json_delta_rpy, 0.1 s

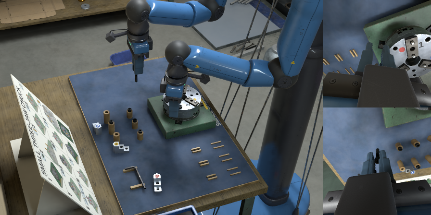R 465 -102 157, 0 1 -100, 5 100 0, 12. L 406 86 113, -1 0 -100, -50 -87 0, 20. Base. Camera 932 1250 1250, -29 -69 -66, -93 35 4

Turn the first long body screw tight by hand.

{"right": {"grip": 0.00}, "left": {"position": {"x": -6.6, "y": 1.2, "z": 0.0}}}
